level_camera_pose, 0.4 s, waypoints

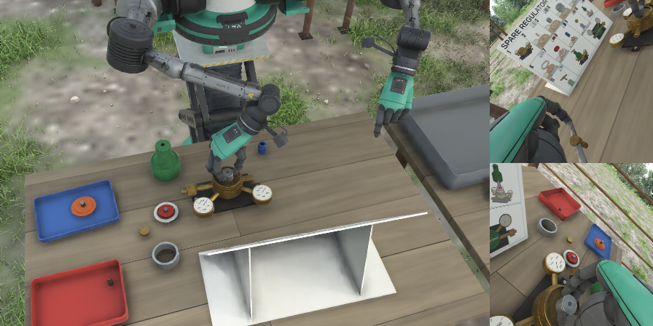R -7 890 718, 0 100 0, -91 0 -41, 20, tips 17 29 124, 25 63 125, 6 64 125, -10 42 56, -22 42 51. L 383 840 857, 0 100 1, 32 -1 95, 43, tips 15 -8 125, 15 -85 125, 6 -45 63, -10 -43 56, -22 -42 51. Base. Camera 982, 3 76 64, 100 -4 0
R498723429500600500409500459020t500500500i500500500m500500500r500500500l500500500 L596710464500600501532499595043t500500500i500500500m500500500r500500500l500500500 B500500500

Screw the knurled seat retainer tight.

R498722430500600500400500497005t501517494i497491498m500492497 L595710464500600501532499595028t501487500i502512500l501501500
